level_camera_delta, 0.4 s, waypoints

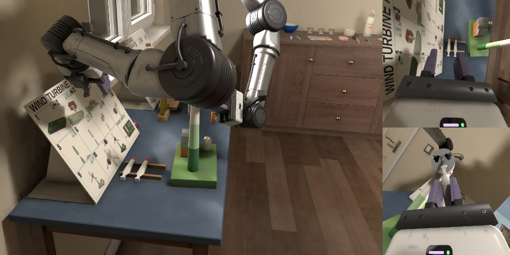R 68 349 919, -74 -49 -46, 5 -72 69, 19. L -228 288 841, 15 77 62, 97 0 -22, 38. Base. Camera 581, 1 43 90, 100 -3 0

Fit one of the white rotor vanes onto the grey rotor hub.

R498500501500500500516 L500500500
